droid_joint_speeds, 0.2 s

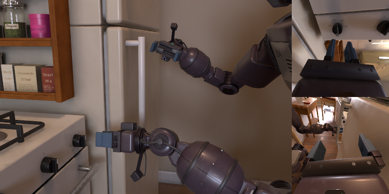R joints 41 52 7 113 -56 64 -69, 612 -226 1077, 13 99 -7, 93 -10 35, 94. L joints 29 12 -4 111 -12 -30 8, 721 201 858, 99 -8 -6, 10 96 25, 29. Torso joints 144. Camera 463 845 1129, 20 -95 -22, -98 -21 0

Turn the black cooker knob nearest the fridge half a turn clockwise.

[0.00, 0.00, -0.01, 0.00, -0.01, -0.01, 0.01, 0.00, 0.05, -0.75, 0.37, -0.35, -0.37, 0.50, 0.35, 0.70, 0.000]
